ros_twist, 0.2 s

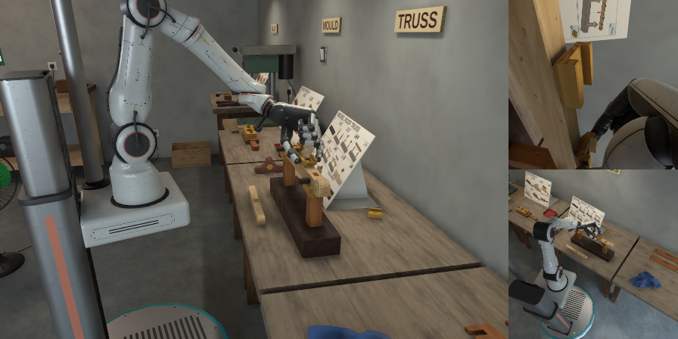R 534 -185 239, -21 -79 -58, 96 -29 4, 23, tips 21 35 176, 21 95 178, 9 64 89, -15 61 79, -31 60 72. Base. Camera -18 -1046 592, 37 86 -36, 91 -41 -2

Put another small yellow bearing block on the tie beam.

twist: {linear: {x: -0.001, y: 0.002, z: -0.011}, angular: {x: 0.00, y: 0.00, z: 0.00}}
gripper: {position: 0.008}
thumb: {thumb_x: 0.000, thumb_y: 0.000, thumb_z: 0.000}
index: {index_x: 0.000, index_y: 0.000, index_z: 0.000}
middle: {middle_x: 0.000, middle_y: 0.000, middle_z: 0.000}
ring: {ring_x: 0.000, ring_y: 0.000, ring_z: 0.000}
little: {little_x: 0.000, little_y: 0.000, little_z: 0.000}
cmd_vel: {linear: {x: 0.000, y: 0.000}, angular: {z: 0.00}}
